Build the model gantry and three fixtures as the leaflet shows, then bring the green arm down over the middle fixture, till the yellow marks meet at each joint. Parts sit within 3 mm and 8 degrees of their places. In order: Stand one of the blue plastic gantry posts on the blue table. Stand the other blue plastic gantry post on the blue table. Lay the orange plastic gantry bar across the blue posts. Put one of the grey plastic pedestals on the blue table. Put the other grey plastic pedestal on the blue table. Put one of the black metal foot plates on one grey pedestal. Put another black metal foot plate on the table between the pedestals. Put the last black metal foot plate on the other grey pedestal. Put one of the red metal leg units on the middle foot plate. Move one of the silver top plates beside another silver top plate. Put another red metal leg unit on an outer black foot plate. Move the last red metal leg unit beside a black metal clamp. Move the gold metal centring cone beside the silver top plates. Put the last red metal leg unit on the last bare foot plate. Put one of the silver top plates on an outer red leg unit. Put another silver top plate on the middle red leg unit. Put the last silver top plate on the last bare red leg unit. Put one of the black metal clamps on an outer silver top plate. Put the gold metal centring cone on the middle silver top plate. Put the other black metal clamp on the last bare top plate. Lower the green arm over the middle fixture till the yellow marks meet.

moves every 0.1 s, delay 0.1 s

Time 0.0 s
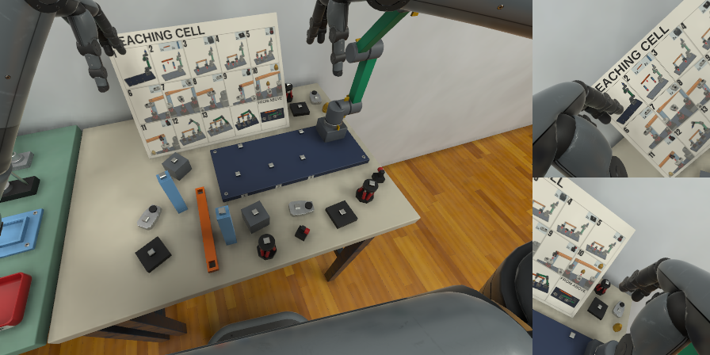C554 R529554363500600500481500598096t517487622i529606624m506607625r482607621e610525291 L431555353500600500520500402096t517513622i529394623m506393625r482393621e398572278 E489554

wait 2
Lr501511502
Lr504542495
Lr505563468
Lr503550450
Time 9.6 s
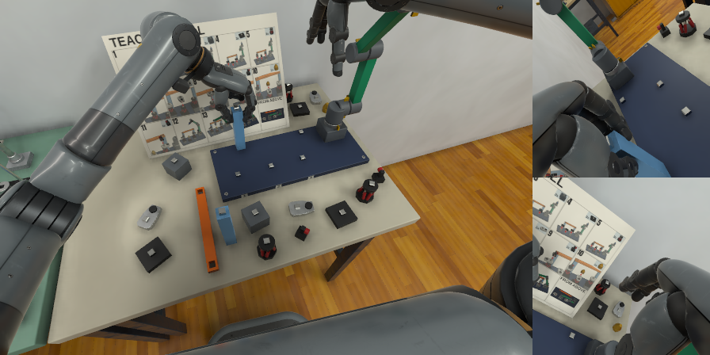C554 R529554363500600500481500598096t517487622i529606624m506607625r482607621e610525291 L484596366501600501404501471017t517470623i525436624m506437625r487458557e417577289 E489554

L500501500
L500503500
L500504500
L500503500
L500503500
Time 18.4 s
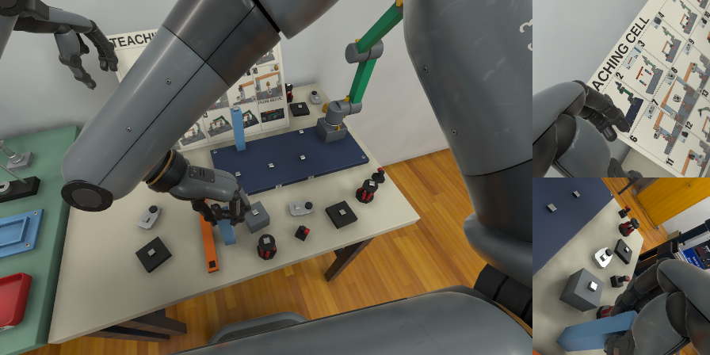C554 R481601301507596473597500525017t517529623i525563624m506563625r487541561e522499304 L417565363500600500483501402045t517484623i526422624m506423625r487460566e389569269 E489554

R500488500500499500500r500501497
R502476502500497500500
R507467512500491500500
R513465523500484500500r500501499
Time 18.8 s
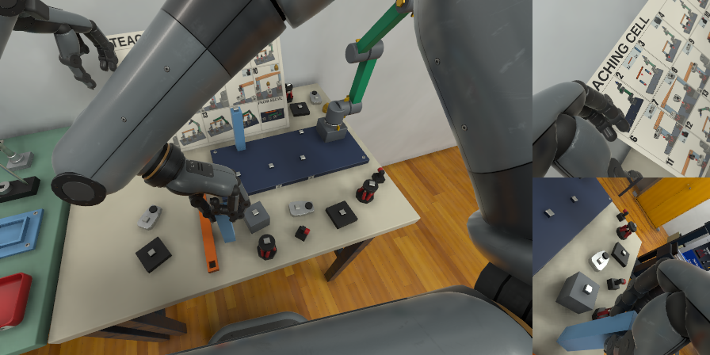C554 R481596302507596474596500527017t517529623i525563624m506563625r487542557e525497303 L417565363500600500483501402045t517484623i526422624m506423625r487460566e389569269 E489554

R521477537500478500500
R526491546500474499500
R528499549500472499500
R527501547500471499500e534498503
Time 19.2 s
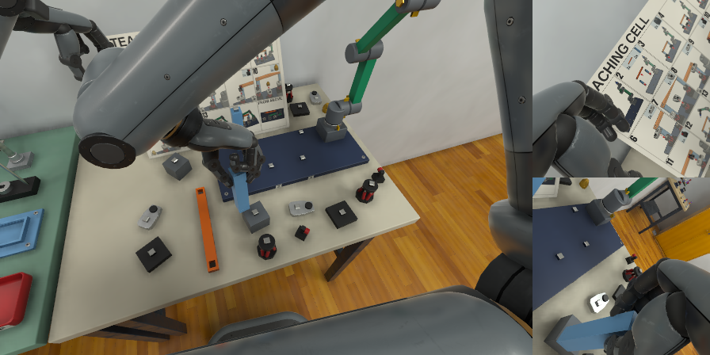C554 R489585317515596477584500555017t517529623i525563624m506563625r486542556e537492304 L417565364500600501483501402045t517484623i526422624m506423625r487460566e389569269 E489554

R526501545500470500500e536498501
R525501544501469500500e539500501
R526501543501469500500e541502501
R526502543501470500500e543504498
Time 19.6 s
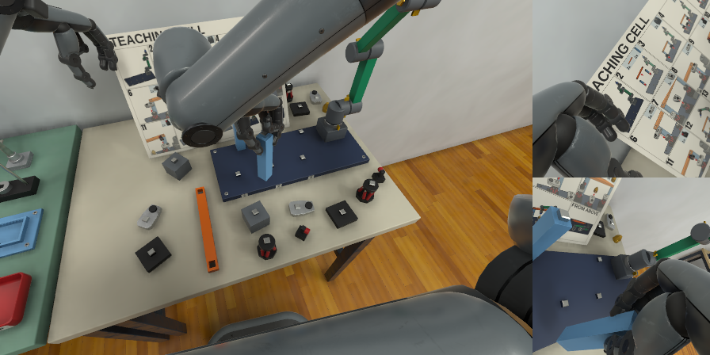C554 R501585337524596485552500585017t517529623i525563624m506562625r486542556e553492305 L417565364500600501483501402045t517484623i526422624m506423625r487460566e389569270 E489554

R526502544501470500500e545507496
R527502545501469500500e548513496
R528501547500470501500e554524498
R529502549500472501500e552533499
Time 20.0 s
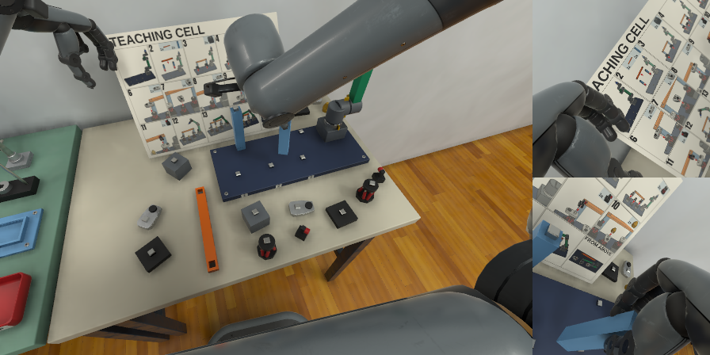C554 R512586356529596497509500600017t517529623i525563624m506562625r486542556e572495304 L417565363500600501483501402045t517484623i526422624m506423625r487460566e389569269 E489554

R529502547501476501500e541528496
R526501541501481501500
R519500532501487500500
R512500522501492500500
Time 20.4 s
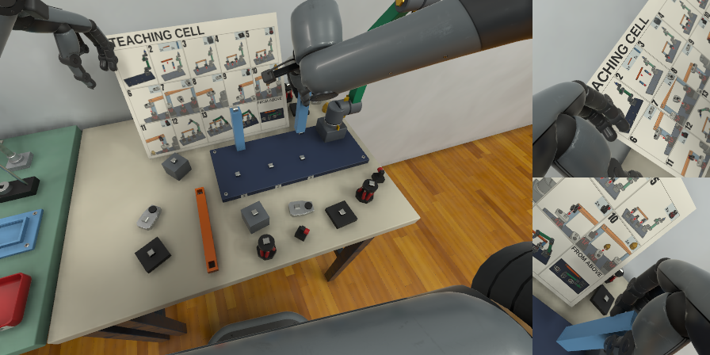C554 R524587376527596507474500596017t517529623i525563624m506562625r486542556e588506302 L417565363500600500483501402045t517484623i526422624m506423625r487460566e389569269 E489554

R506500512501496501500
hold
hold
hold
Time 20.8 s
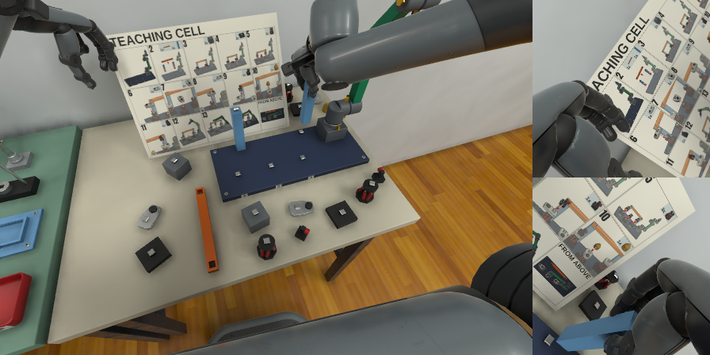C554 R528587382526596510467499594017t517529623i525563624m506562625r486542556e591508302 L417565363500600500483500402045t517484623i526422624m506423625r487460566e389569269 E489554

R496507497499500499500
R494514496
R494516497
R496514497499500500500
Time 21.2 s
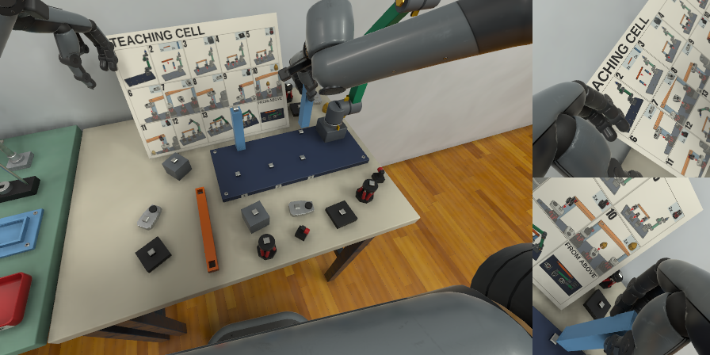C554 R526590382527596509467500594017t517529623i525563624m506562625r486542556e589508304 L417565363500600500483501402045t517484623i526422624m506423625r487460566e389569269 E489554

R498509498e501508504
R500505499e503509503
R501504500
R500503500
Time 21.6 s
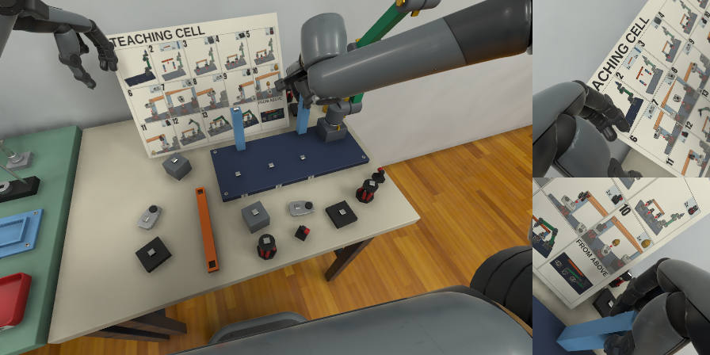C554 R525595381527596508467501594017t517529623i525563624m506562625r486542556e589512306 L417565363500600500483501402045t517484623i526422624m506423625r487460566e389569269 E489554

hold
R500502500
hold
hold
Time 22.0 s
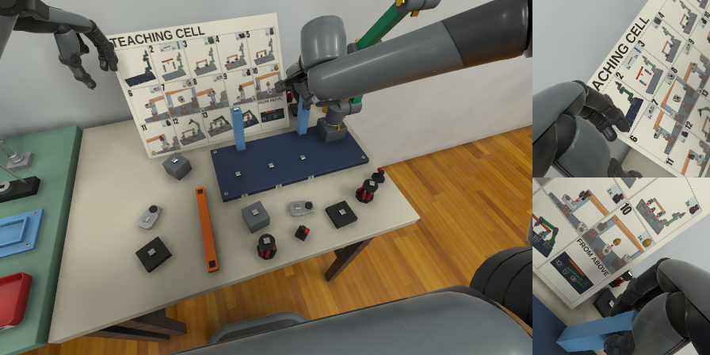C554 R525595381527596508467501594017t517529623i525563624m506562624r486542556e589512306 L417565364500600501483501402045t517484623i526422624m506423625r487460566e389569270 E489554

R500499500
R500496500
hold
hold
R501500500
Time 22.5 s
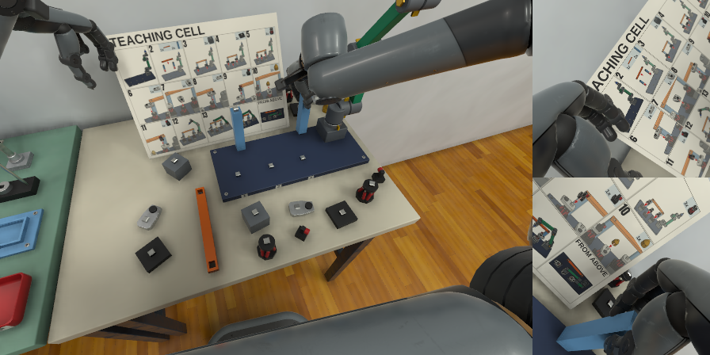C554 R525594381527596508467501594017t517529623i525563624m506562625r486542556e590512306 L417565363500600500483500402045t517484623i526422624m506423625r487460566e389569269 E489554

R501502501
R500504500
R499503500
R500502500
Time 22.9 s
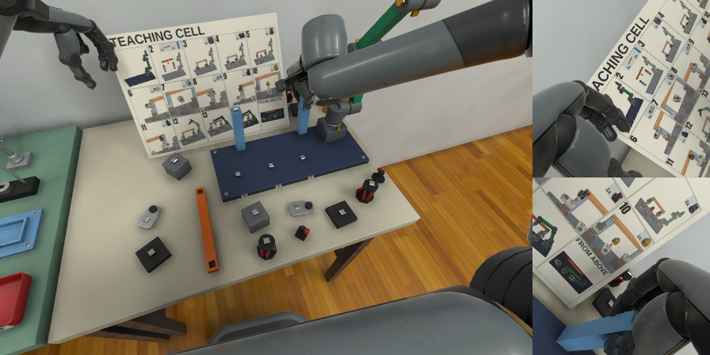C554 R526595381527596508467501594017t517529623i525563624m506562625r486542556e590512306 L417565363500600500483501402045t517484623i526422624m506423625r487460566e389569269 E489554

hold
hold
R500499499
hold
R500501500
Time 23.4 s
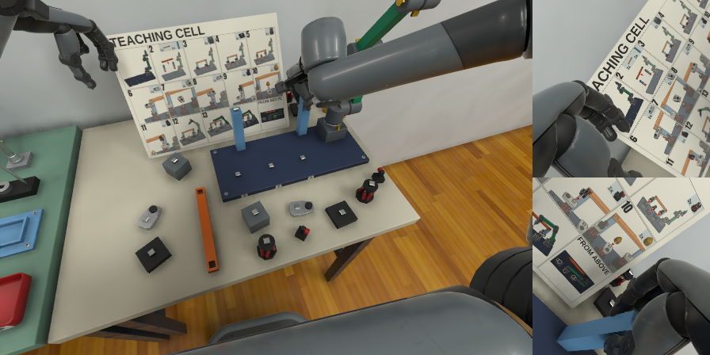C554 R526596381527596508467501594017t517529623i525563624m506562624r486542556e589512306 L417565363500600500483501402045t517484623i526422624m506423625r487460566e389569269 E489554

R500503500
R500504500
R500503500
hold
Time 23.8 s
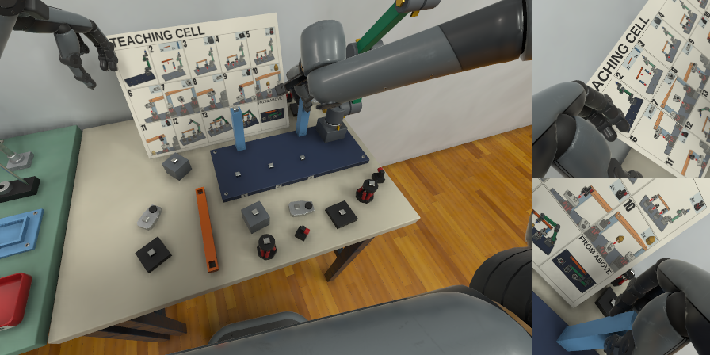C554 R526597381527596508467501594017t517529623i525563624m506562624r486542556e589513306 L417565363500600500483501402045t517484623i526422624m506423625r487460566e389569269 E489554

R500501499
hold
R500501500
Rt504527490i499486495m500485493
Rt501509498i500495499m500495498
R500500500t500499500i500501500m500501500
Rt500499500i500501500
Rt500499500i500502500m500502500
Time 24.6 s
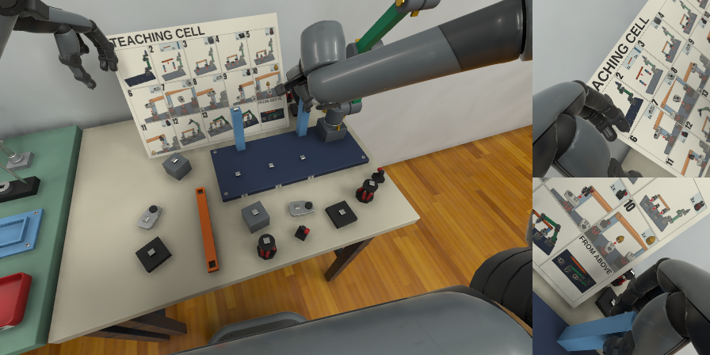C554 R525597381527596508467501594021t517526623i525564625m506564625r486542556e589513307 L417565364500600500483501402045t517484623i526422624m506423625r487460566e389569269 E489554

Rt500499500i500502500m500502500
Rt500496500i501506500m500507500r500499502
Rt500493500i501508500m500508500r500499505
Rt500495500i501505500r500499505
Rt500498500r500499506
